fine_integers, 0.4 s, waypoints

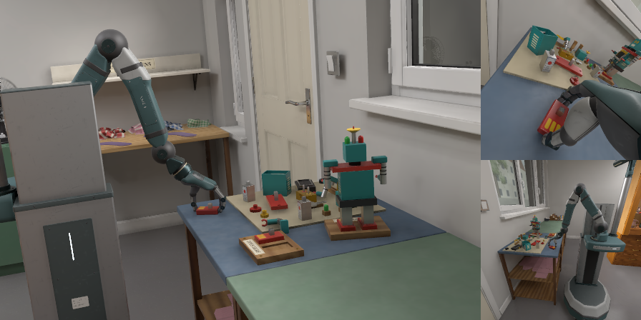R -33 -432 20, 15 -8 -99, -47 -88 0, 68, tips 15 5 124, 24 88 125, 6 88 125. Base. Camera -1720 -63 557, 94 -27 -22, -30 -95 -8
-3322,-43170,1966,30007,-7529,2602,6752,1522,526,12442,2380,8772,12532,642,8784,12516,0,0,0

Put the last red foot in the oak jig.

-2248,-43656,4532,30119,-7138,2618,5252,1522,2226,12342,2280,7772,12532,642,7884,12415,-4,0,5
